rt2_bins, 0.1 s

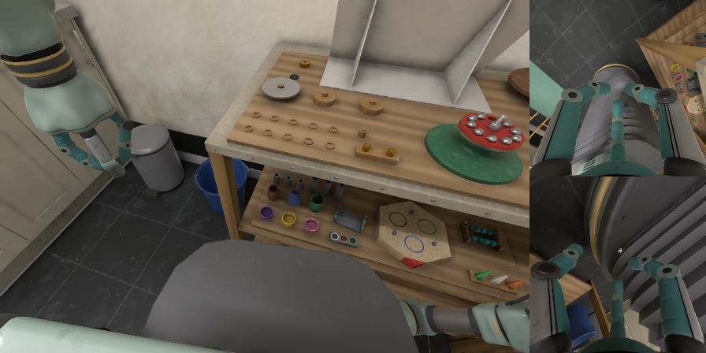R 193 -212 341, -24 48 -85, -37 76 53, 61, tips 0 -63 149, 23 13 147, -23 13 147. L 330 300 924, 0 0 -100, 97 -26 0, 25, tips 0 21 146, 18 -10 147, -18 -10 146. Base. Head 8 50. Camera 100 11 1209, 63 9 -77, 14 -99 0

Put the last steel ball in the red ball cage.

0 127 131 124 128 128 126 144 128 128 128 128 128 128 128 128 128 128 128 128 128 128 128 210 128 128 128 128 128 128 128 128 128 128 128 128 128 128
